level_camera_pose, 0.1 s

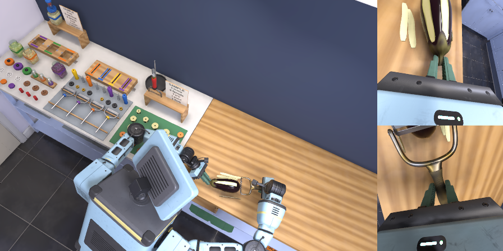R 479 1517 465, -5 95 29, 12 -29 95, 25. L 199 1584 521, 63 58 -52, -48 -24 -84, 12. Base. Camera 1612, 5 87 49, 100 -5 0
R620879366495595529512471595025 L550896380563558448452476416012 B500500500

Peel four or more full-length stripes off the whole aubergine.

R617873367498596528512472595000 L550897380558551436452458423008
